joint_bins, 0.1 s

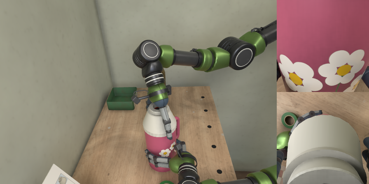R joints -32 66 42 42 -106 100, 631 211 209, 0 0 -100, 58 -82 0, 126, tips 0 -75 145, 12 74 146, -12 74 146. L joints 23 14 82 83 -107 10, 629 209 79, 72 -67 -18, -68 -73 0, 104, tips 0 59 145, 12 -62 146, -12 -62 146. Torso joints 618. Camera 507 735 686, 28 -79 -54, -96 -26 -11

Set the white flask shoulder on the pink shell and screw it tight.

128 128 128 128 128 128 255 128 132 128 128 124 128 128 124 128 128 128 128 128 128 128 180 128 128 128 128 128 128 128 128 128 128
